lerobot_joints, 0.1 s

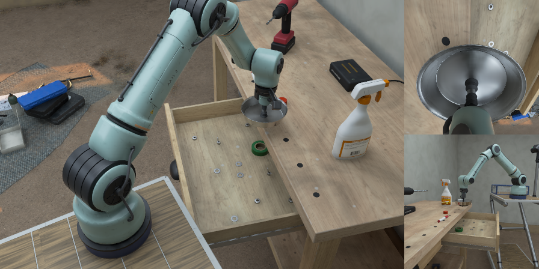R joints 69 48 9 94 -10 39 -55, 472 -627 226, 0 1 -100, 0 100 1, 0. Camera -330 -39 1027, 68 -30 -67, -45 -89 -5
{"j1.pos": 68.9, "j2.pos": 48.1, "j3.pos": 8.5, "j4.pos": 93.6, "j5.pos": -10.0, "j6.pos": 39.4, "j7.pos": -55.4, "grip.pos": 0}

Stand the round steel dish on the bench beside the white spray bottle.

{"j1.pos": 72.6, "j2.pos": 52.8, "j3.pos": 9.9, "j4.pos": 83.2, "j5.pos": -11.2, "j6.pos": 45.0, "j7.pos": -58.6, "grip.pos": 0}
